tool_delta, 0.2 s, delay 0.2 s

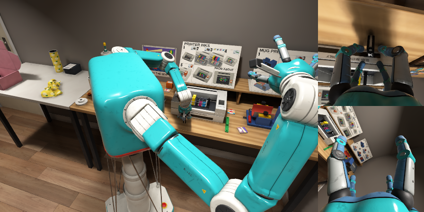R 314 209 461, 30 10 95, 88 -41 -24, 126, tips 0 -73 123, 72 0 123, 0 72 123, -72 0 123. L 159 773 982, 11 91 40, -79 32 -52, 46, tips 0 30 123, 30 0 123, 0 -29 123, -29 0 123. Base. Camera 1665, -1 58 81, 100 1 0

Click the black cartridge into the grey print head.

R500500500500500500500 L501501527501501501501i500500500m500501500r500500500 B500500500
